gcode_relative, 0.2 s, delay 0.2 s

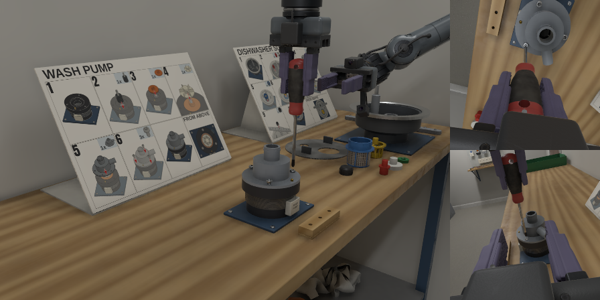R 415 -186 217, 0 100 -6, 100 0 0, 46. L 399 -4 238, -1 0 -100, 99 12 -1, 33. Base. Camera -4 689 374, 61 -73 -31, -77 -64 0

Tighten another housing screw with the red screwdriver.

T2 G91 G1 X-0.5 Y0.4 Z12.4 A0.0 B-0.5 C23.2 S0.0
